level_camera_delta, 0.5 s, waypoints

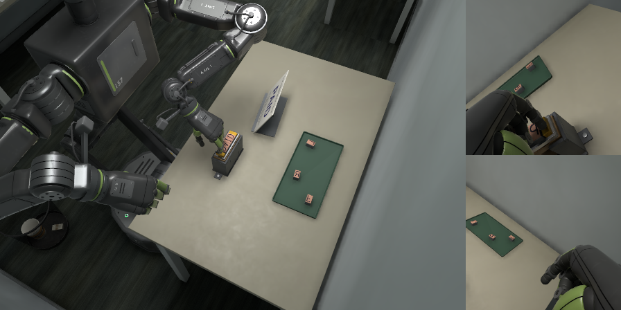R -200 703 344, 5 94 33, 99 0 -16, 32, tips 15 14 124, 15 79 126, 6 44 74, -10 40 66, -22 39 59. L -97 961 617, 3 100 -4, -89 5 46, 32, tips 15 -14 124, 16 -78 125, 6 -44 74, -10 -40 66, -22 -39 59. Base. Camera 1079, -2 85 52, 100 3 0

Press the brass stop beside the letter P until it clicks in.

R501500500500500500501t500500500m500499500r500500500l500500500 L497509502505499504502t500500500i497496502m500500499r500500500l500500500 B500500500
